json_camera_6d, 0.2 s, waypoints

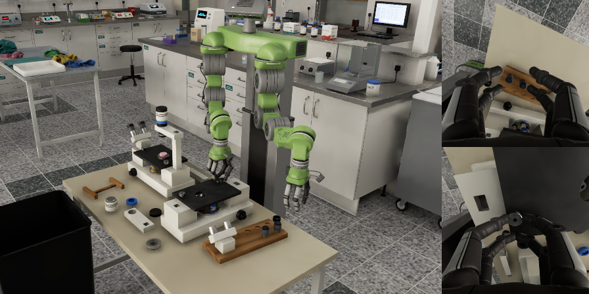R -5 128 1801, -2 92 39, -85 19 -49, 17, tips 18 -17 147, 18 16 146, -18 6 142, -18 -6 142. L 274 204 1552, -2 92 39, -53 32 -78, 45, tips 19 31 146, 18 -30 147, -18 -31 146, -18 30 147. Base. Camera 976, 2 -92 -39
{"right": {"position": [-0.005, 0.128, 1.801], "rotation": [0.521, 0.343, -0.781, -0.853, 0.187, -0.487], "gripper": 0.017, "thumb": [0.018, -0.017, 0.147], "index": [0.018, 0.016, 0.146], "middle": [-0.018, 0.006, 0.142], "ring": [-0.018, -0.006, 0.142]}, "left": {"position": [0.274, 0.204, 1.552], "rotation": [0.845, 0.226, -0.484, -0.534, 0.322, -0.782], "gripper": 0.045, "thumb": [0.019, 0.031, 0.146], "index": [0.018, -0.030, 0.147], "middle": [-0.018, -0.031, 0.146], "ring": [-0.018, 0.030, 0.147]}, "base": [0.000, 0.000, 0.000]}

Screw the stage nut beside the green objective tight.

{"right": {"position": [-0.005, 0.128, 1.801], "rotation": [0.516, 0.344, -0.784, -0.856, 0.187, -0.481], "gripper": 0.003, "thumb": [0.018, -0.002, 0.141], "index": [0.018, -0.003, 0.138], "middle": [-0.018, -0.002, 0.139], "ring": [-0.018, 0.002, 0.139]}, "left": {"position": [0.274, 0.204, 1.552], "rotation": [0.845, 0.226, -0.484, -0.534, 0.321, -0.782], "gripper": 0.045, "thumb": [0.019, 0.031, 0.146], "index": [0.018, -0.031, 0.147], "middle": [-0.018, -0.031, 0.146], "ring": [-0.018, 0.030, 0.147]}, "base": [0.000, 0.000, 0.000]}
